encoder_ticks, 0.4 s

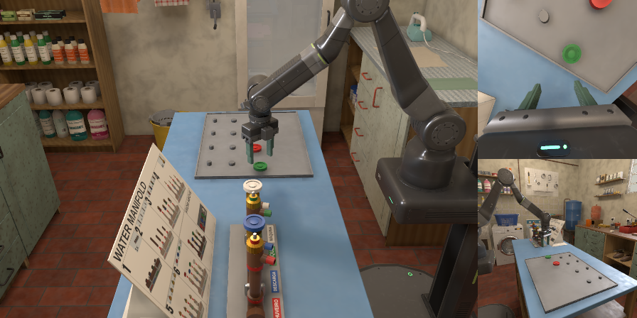R joints 0 42 86 0 52 54, 566 -64 102, 0 0 -100, -81 -59 0, 66. Torso joints 496. Base. Camera 602 1077 791, 2 -85 -52, -100 -1 -3
2048,2530,3023,2052,2640,2658,66,496,0,0,2048

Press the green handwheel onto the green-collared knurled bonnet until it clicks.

2131,2585,3019,2048,2588,2672,67,496,0,0,2048
